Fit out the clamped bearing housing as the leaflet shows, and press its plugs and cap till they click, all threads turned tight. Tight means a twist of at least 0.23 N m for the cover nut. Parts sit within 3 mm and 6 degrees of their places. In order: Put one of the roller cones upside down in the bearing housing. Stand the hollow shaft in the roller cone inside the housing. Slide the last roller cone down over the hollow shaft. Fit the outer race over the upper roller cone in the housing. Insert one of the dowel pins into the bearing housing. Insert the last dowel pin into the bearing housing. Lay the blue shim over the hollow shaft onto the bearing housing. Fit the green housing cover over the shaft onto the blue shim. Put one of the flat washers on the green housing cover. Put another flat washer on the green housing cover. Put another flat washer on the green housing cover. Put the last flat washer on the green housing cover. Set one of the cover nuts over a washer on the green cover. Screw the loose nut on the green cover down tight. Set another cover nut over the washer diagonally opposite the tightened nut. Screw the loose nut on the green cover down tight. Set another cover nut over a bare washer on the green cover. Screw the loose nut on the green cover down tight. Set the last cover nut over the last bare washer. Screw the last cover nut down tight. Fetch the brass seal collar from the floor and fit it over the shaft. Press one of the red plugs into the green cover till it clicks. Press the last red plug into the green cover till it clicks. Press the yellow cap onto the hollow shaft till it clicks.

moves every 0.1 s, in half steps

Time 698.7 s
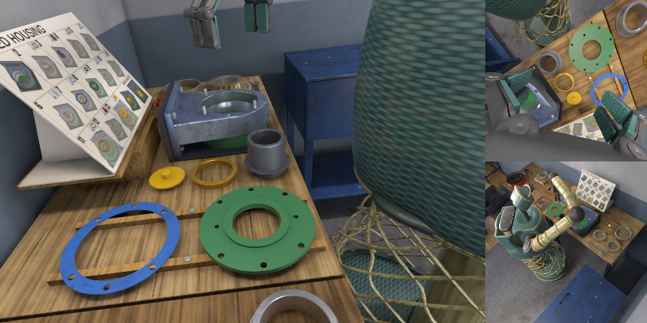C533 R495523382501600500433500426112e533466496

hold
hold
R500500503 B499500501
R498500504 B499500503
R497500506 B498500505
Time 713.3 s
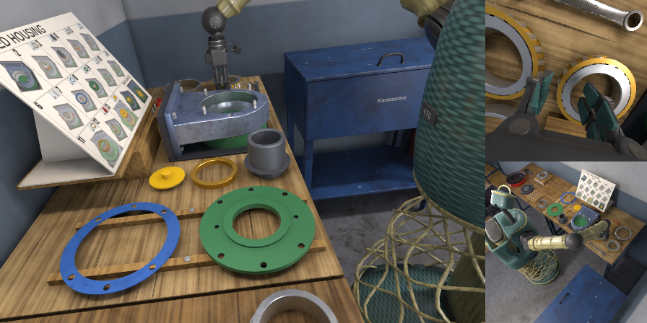C533 R474593520500600501507500400057e574467531

R501536499e491520508
R501518499e496510504
R500504497500500500460e499502501
R500498497500500500460e500498500
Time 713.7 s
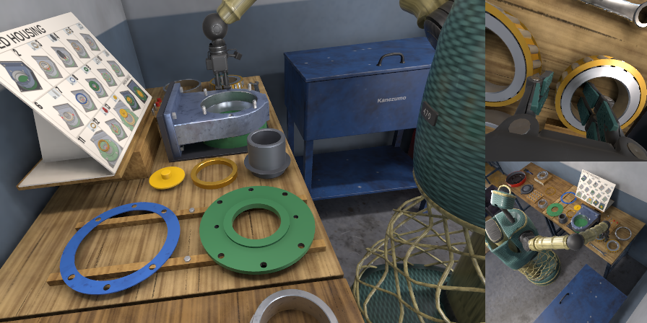C533 R474596520500600500507500400052e573470532

R501498499500500500460e500500500
R500500500500500500460e501498499
R500500497500500500490
R499500499500500500490
R499500499500500500490
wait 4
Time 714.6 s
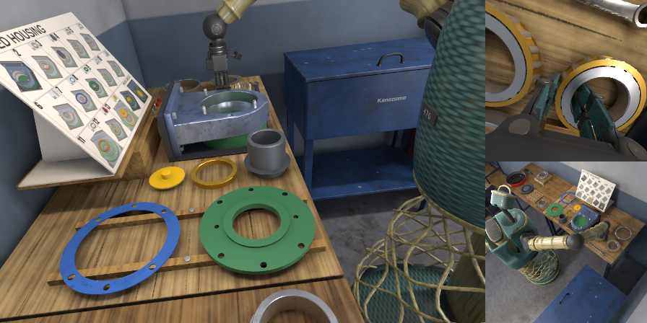C533 R474596520500600500507500400035e572470532

hold
R500480497
R500456497
R498420486
R497394470e536468494
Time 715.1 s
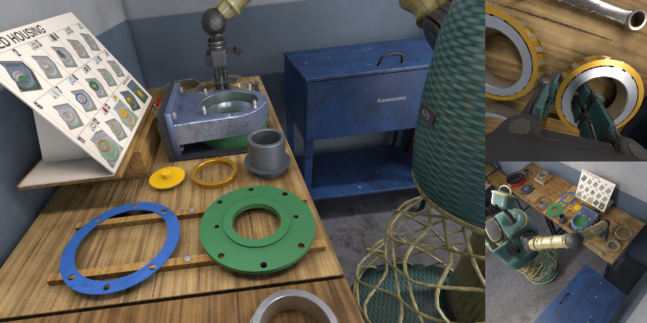C533 R474590520500600503508502400035e574465529

R493378454
R491386443
R486402429e509466478
R485418416e498470474
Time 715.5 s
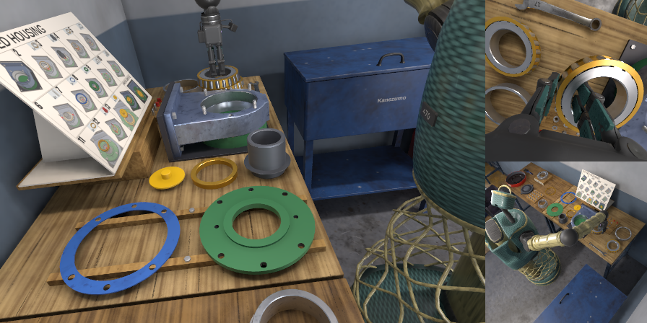C533 R473571510500600502507502400035e578456524

R483430407
R483446402
R485466400
R486486407e470492473
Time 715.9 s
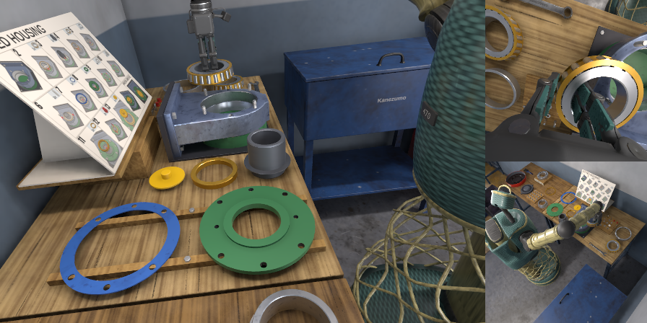C533 R469560488500600503507503400035e573448513

R489506434e474506489
R495520462e479512498
R499530484e483518508
R500530494e488520514
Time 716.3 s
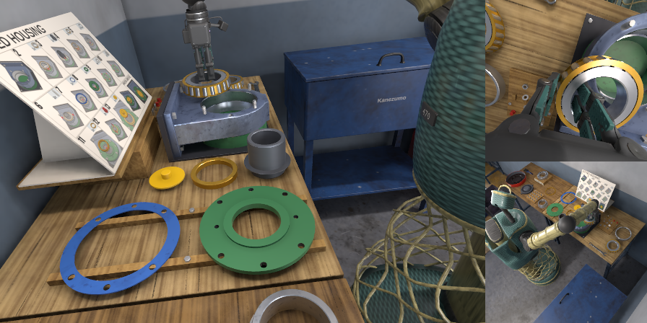C533 R467565479500600503507503400035e567448509

R501524499e491520517
R501512499e497516514
R501502499493500501500e500512511
Re500504503
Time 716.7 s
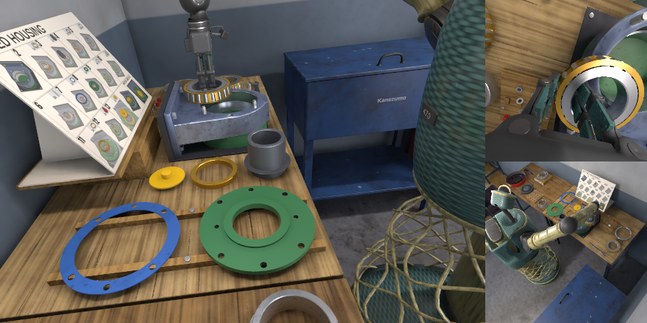C533 R467570479500600500507500400035e565451511

hold
hold
R500490497
hold
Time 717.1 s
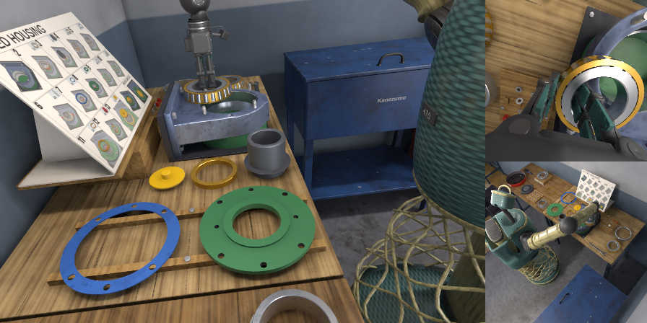C533 R467570479500600500508500400035e565451511

R501490499497500500500
hold
R501488499500500500500
hold
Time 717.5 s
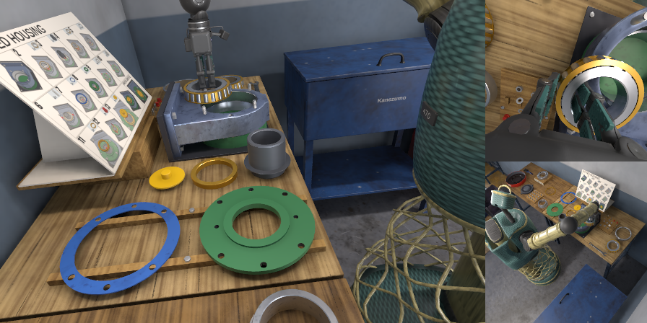C533 R467570479499600500508500400035e565450510

hold
hold
R501492499
R501500499497500500529
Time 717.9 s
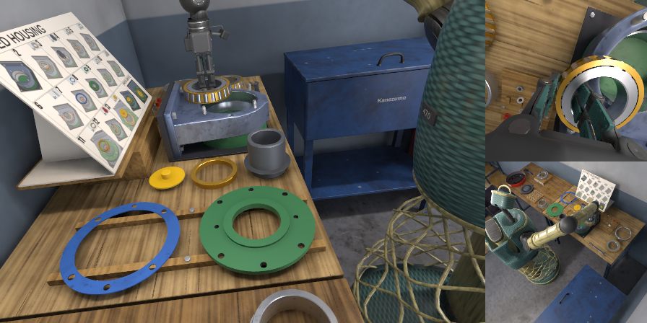C533 R467570479499600501508501400035e565450510

hold
hold
hold
hold
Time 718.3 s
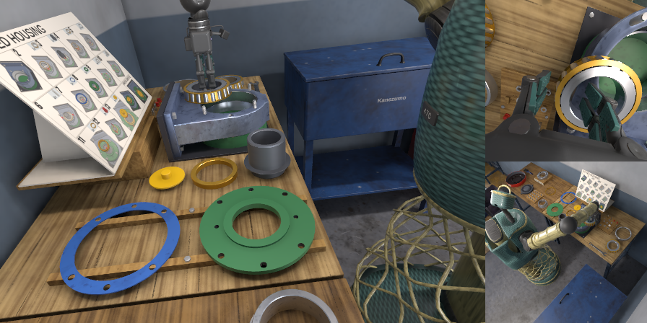C533 R467570479499600500508500400064e565450511

hold
R501502499497500500500
R501506501490500498500
R500510503478500496500
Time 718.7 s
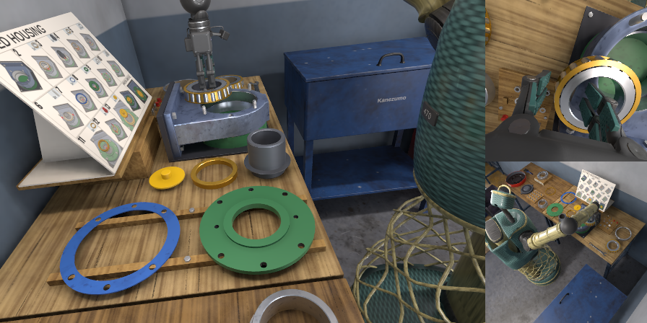C533 R467570479500600497508497400064e566452513

R500512506465500497500
R500508506453500497500
R500504503445500496500e531608599
R501502501442500496500
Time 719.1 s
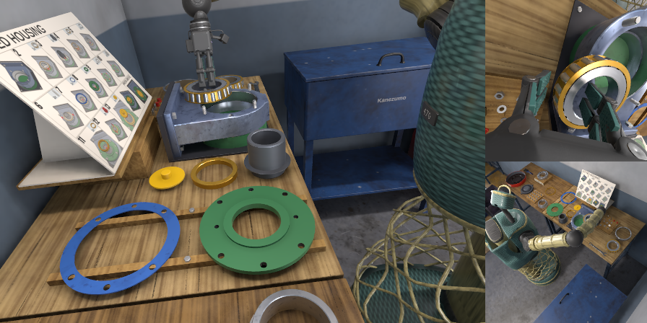C533 R466572479503594465507465407064e571470531

R501502501441500495500
R500502500439500496500
R500502497439500496500
R500502497439500496500
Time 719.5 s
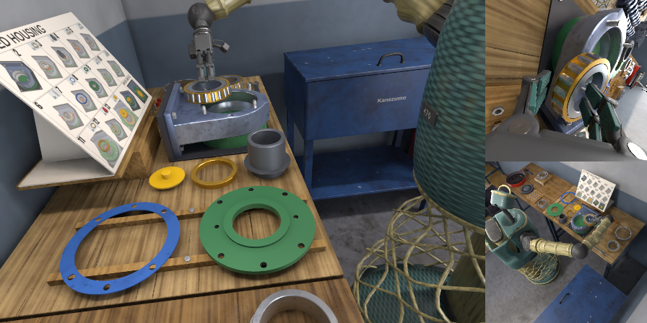C533 R466573480506570429505429430064e574492544

R500502497439500496500
R500502497441500495500
R500502497441500495500
R502500496442500496500
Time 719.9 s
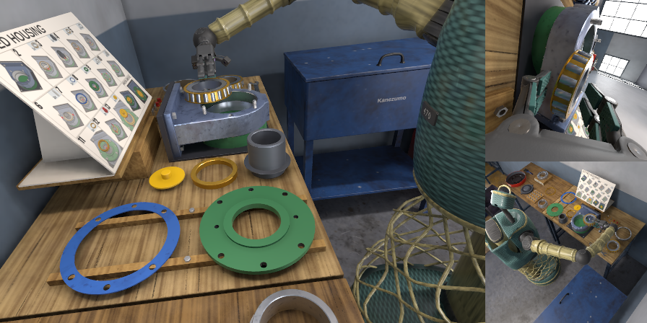C533 R466573480508533406502406467064e573509549

R502502496448500496500
R500500497459500497500e490554504
R500500494472500499500
R502500496483500499500
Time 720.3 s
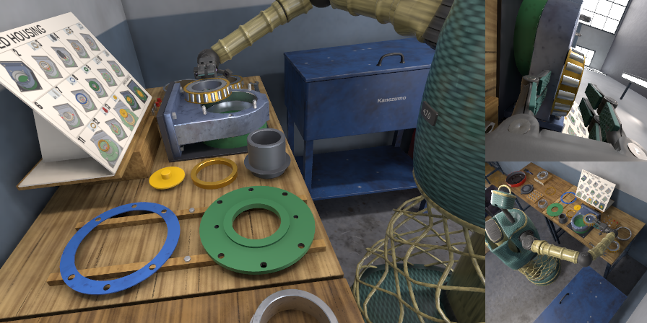C533 R466573480508503400500400497064e571521550

hold
R500498497499500499460
R500498497500500500460
R500500497500500500460
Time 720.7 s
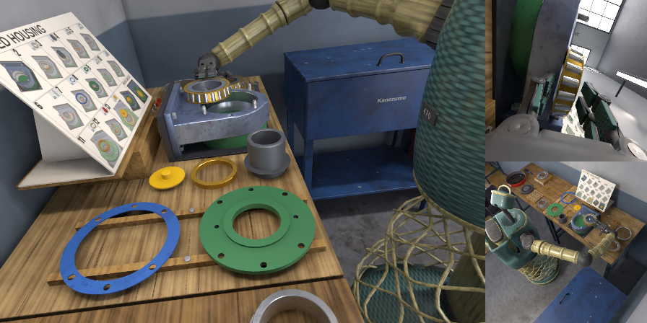C533 R466573480508500400500400500038e570522550

R500500497500500500462
hold
hold
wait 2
R500480497501500499500
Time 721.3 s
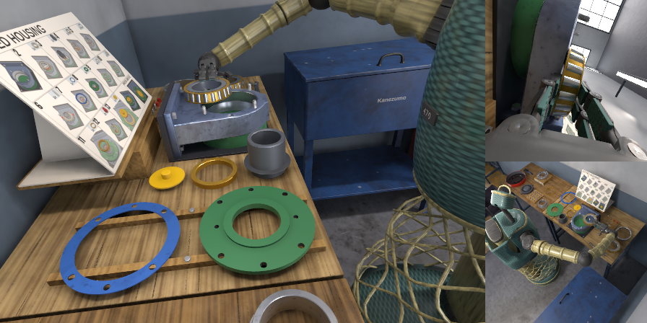C533 R466573480508500400500400500029e570522550

R500460497504500496500
R502442496509502489500
R503432494514502479500
R504422496520504468500e527466505
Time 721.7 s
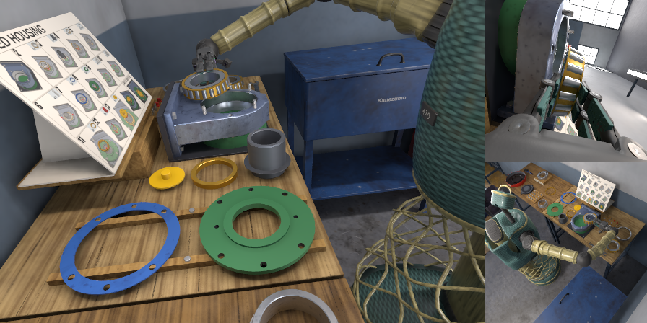C533 R466565480507511401490401488029e574514550

R502420496529508460500e528462504
R502426496534512458500e526452498
R503432492536514456500e513436488
R502436487539520456500e508420479
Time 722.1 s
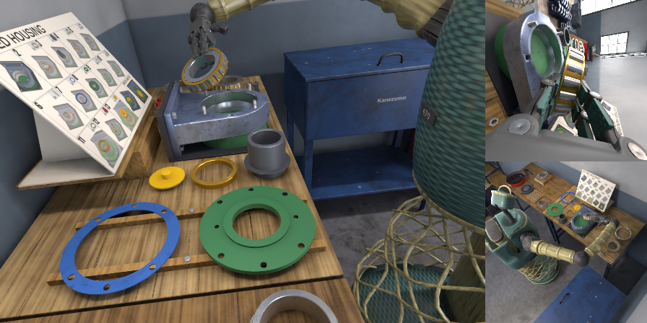C533 R466551479507540409459418461029e579501549

R501440483540526455500e506408471
R502446482540534452500e503402462
R504454483540540452500e499398452
R504464483535544455500e497402446
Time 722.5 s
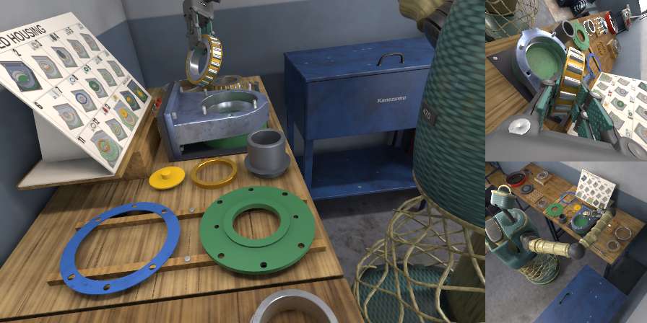C533 R467541476505568427425455453029e580478540

R502472485529548455500e494404440
R502480487523554454500e491414437
R502484490518558454500e491426440
R503488497508560455500e492448453
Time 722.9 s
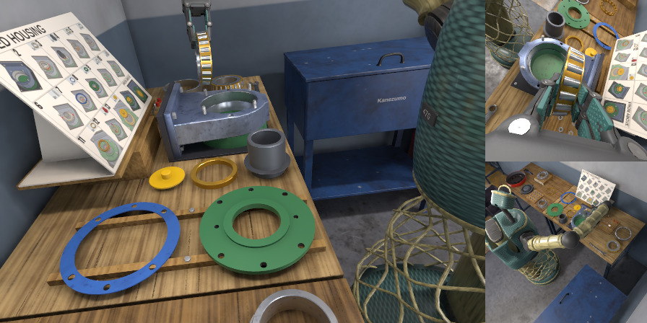C533 R467538474505581442402493483029e579458526

R501490501496560455500e492466467
R501496507486558453500e489488485
R501500510478554452500
R501508513471550451500e485524514
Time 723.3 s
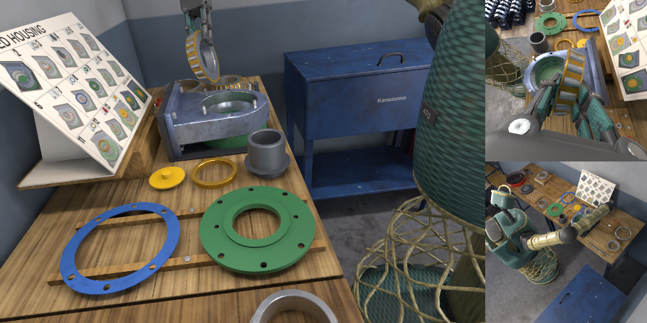C533 R467539475506575434408529525029e577454522

R501518513464546449500e482540525
R499526514460540447500e477554532
R501532513457534447500e473564536
R502542511453528446500e466574537
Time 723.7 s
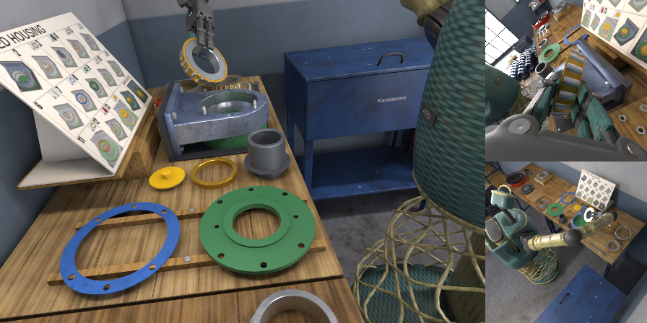C533 R466546478507551414439570537029e571464527

R502548509451522444500e460582534
R501556507453518443500e458584528
R501558504456512446500e455584522
R503554500462508453500e457576515
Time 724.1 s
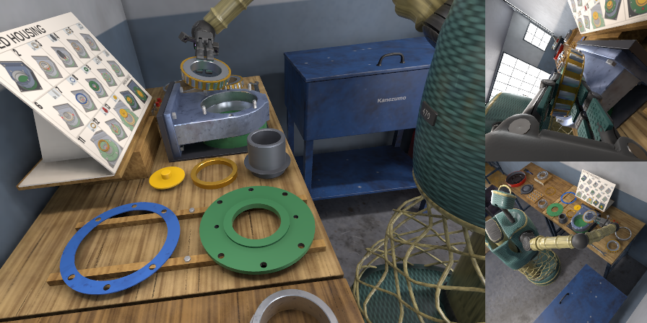C533 R466559480509516402479597514029e562482533

R503546497471504462500e464562508
R502540496478502474500e471550504
R502536496486500488500e477540502
R502530496492500497500e489528502
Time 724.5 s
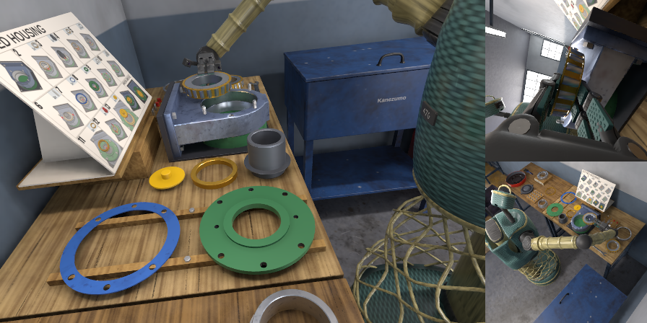C533 R466570480508502400500600502029e555492533

R504518496e491522502
R504504496e494514503
R503500497e499506501
Re499500499
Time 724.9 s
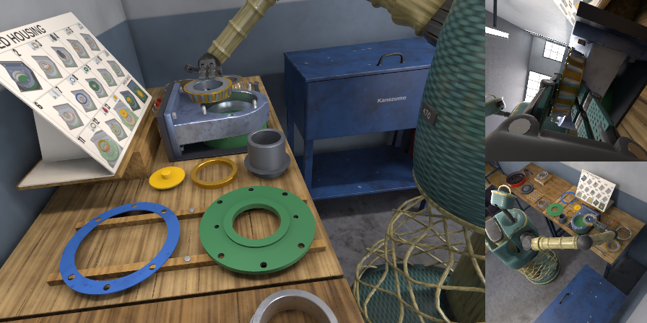C533 R466573480507499400500600499029e554495534

hold
R501494499497500500500
hold
hold
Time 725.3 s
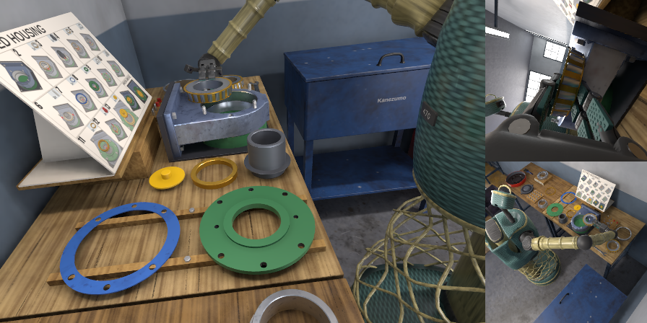C533 R466573480508498400500600498029e554495534

hold
hold
R501494499497500500500
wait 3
R501498499500500500531
hold
